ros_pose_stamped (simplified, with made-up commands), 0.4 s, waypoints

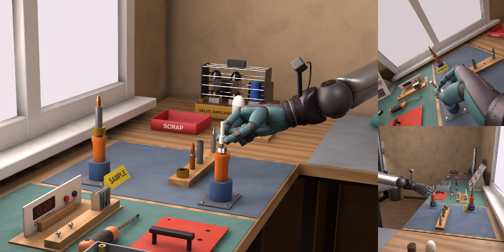R 504 205 134, 11 89 -45, 99 -13 -1, 0, tips 15 35 124, 16 58 125, 7 44 65, -10 42 58, -22 41 52. Camera -308 1147 471, 68 -69 -25, -71 -70 2
pose: {position: {x: 0.5037, y: 0.2051, z: 0.1342}, orientation: {x: -0.640, y: -0.560, z: -0.393, w: 0.350}}
gripper: {position: 0.0003}
thumb: {thumb_x: 0.0155, thumb_y: 0.0355, thumb_z: 0.1239}
index: {index_x: 0.0161, index_y: 0.0576, index_z: 0.1250}
middle: {middle_x: 0.0067, middle_y: 0.0441, middle_z: 0.0653}
ring: {ring_x: -0.0099, ring_y: 0.0419, ring_z: 0.0577}
little: {little_x: -0.0215, little_y: 0.0412, little_z: 0.0521}

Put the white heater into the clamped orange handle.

pose: {position: {x: 0.5037, y: 0.2044, z: 0.1366}, orientation: {x: -0.640, y: -0.560, z: -0.393, w: 0.350}}
gripper: {position: 0.0000}
thumb: {thumb_x: 0.0161, thumb_y: 0.0414, thumb_z: 0.1221}
index: {index_x: 0.0169, index_y: 0.0522, index_z: 0.1233}
middle: {middle_x: 0.0066, middle_y: 0.0440, middle_z: 0.0653}
ring: {ring_x: -0.0100, ring_y: 0.0418, ring_z: 0.0578}
little: {little_x: -0.0211, little_y: 0.0413, little_z: 0.0521}
